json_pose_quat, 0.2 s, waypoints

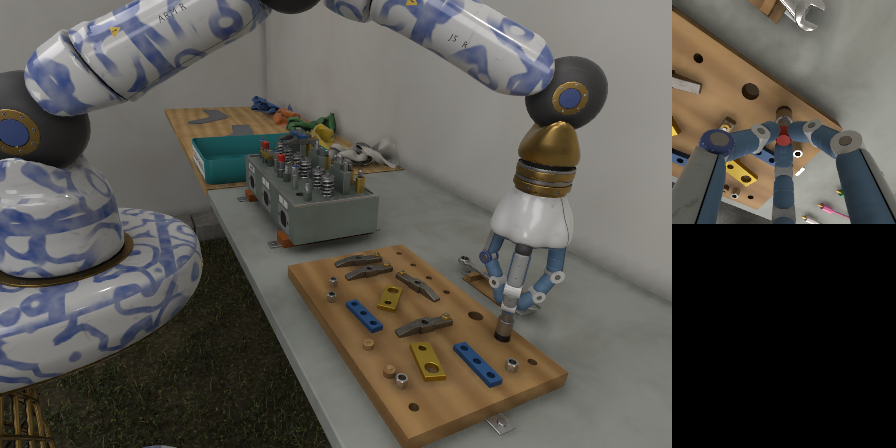R 567 -278 59, 0 0 -100, 9 -100 0, 9, tips 0 -13 146, 11 6 146, -11 6 146. Base. Camera 163 -577 354, 41 82 -41, 90 -43 4
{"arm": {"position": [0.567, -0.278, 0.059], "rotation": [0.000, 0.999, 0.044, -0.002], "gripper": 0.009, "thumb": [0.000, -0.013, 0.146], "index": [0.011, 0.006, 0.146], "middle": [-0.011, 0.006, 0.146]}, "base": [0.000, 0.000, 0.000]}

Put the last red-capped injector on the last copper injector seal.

{"arm": {"position": [0.561, -0.259, 0.093], "rotation": [0.000, 0.999, 0.053, -0.002], "gripper": 0.000, "thumb": [0.000, -0.002, 0.140], "index": [-0.004, -0.002, 0.137], "middle": [0.004, -0.002, 0.137]}}
